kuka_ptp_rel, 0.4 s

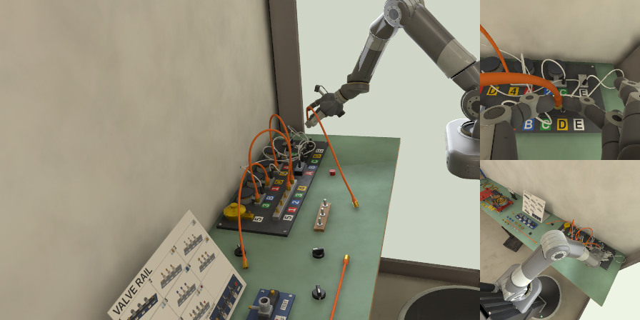R joints 25 41 -13 108 -50 -38 139, 692 -322 187, 76 -7 -64, -7 -100 3, 9, tips 0 -20 159, 30 95 176, 0 13 161, -30 103 173. Torso joints 879. Base. Camera 272 1548 1019, 33 -82 -46, -94 -32 -12

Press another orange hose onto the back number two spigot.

PTP_REL {A1 -4.34, A2 10.78, A3 1.58, A4 -12.32, A5 4.71, A6 4.80, A7 -1.03}
GRIP(0.0)
